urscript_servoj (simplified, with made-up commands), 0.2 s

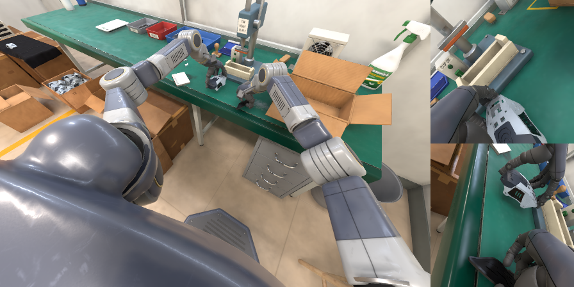R joints -25 79 -54 26 56 -59 -22, 620 210 13, 14 -10 -98, 45 90 -3, 15, tips 17 26 106, 17 68 108, 6 44 64, -10 42 58, -22 41 52. L joints 50 85 -80 48 92 -59 -22, 664 406 39, 0 0 -100, -96 27 0, 96, tips 15 8 123, 22 -116 119, 3 -109 124, -12 -65 121, -29 -73 110. Torso joints 382. Camera 94 41 480, 46 30 -83, 54 -84 0
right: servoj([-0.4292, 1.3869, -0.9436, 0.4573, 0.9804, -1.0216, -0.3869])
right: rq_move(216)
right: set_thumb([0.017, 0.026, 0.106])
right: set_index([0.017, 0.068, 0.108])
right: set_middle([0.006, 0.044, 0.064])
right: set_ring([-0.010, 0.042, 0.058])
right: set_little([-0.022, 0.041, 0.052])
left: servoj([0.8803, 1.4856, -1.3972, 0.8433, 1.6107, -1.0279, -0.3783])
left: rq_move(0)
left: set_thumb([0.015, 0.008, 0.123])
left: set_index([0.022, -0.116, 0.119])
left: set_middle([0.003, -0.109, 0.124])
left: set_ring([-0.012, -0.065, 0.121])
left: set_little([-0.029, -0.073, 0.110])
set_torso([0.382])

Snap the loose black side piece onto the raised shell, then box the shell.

right: servoj([-0.4190, 1.3899, -0.9469, 0.4993, 0.9700, -1.0467, -0.3570])
right: rq_move(254)
right: set_thumb([0.018, 0.029, 0.105])
right: set_index([0.018, 0.063, 0.106])
right: set_middle([0.006, 0.044, 0.065])
right: set_ring([-0.010, 0.041, 0.058])
right: set_little([-0.021, 0.041, 0.053])
left: servoj([0.9200, 1.4938, -1.4192, 0.9461, 1.5510, -0.9703, -0.2722])
left: rq_move(15)
left: set_thumb([0.014, -0.015, 0.124])
left: set_index([0.020, -0.096, 0.125])
left: set_middle([0.005, -0.092, 0.126])
left: set_little([-0.029, -0.073, 0.111])
